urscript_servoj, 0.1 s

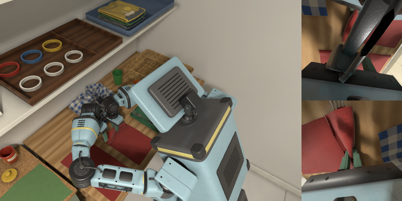R joints 122 -1 -91 69 95 -90 -20, 525 65 817, -10 0 -100, 100 0 -10, 11. L joints 130 35 -92 91 105 -98 -33, 523 183 874, -20 0 -98, -98 0 20, 57. Torso joints 305. Base. Camera 11 573 1867, 33 -58 -74, -83 -56 7
servoj([2.1377, -0.0248, -1.5876, 1.1969, 1.6502, -1.5785, -0.3464]) # right
rq_move(230) # right
servoj([2.2635, 0.6186, -1.6080, 1.5936, 1.8280, -1.7037, -0.5799]) # left
rq_move(122) # left
set_torso([0.305])
set_base([0.000, 0.000, 0.0000])

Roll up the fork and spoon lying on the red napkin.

servoj([2.1362, -0.0255, -1.5884, 1.1960, 1.6492, -1.5782, -0.3462]) # right
rq_move(241) # right
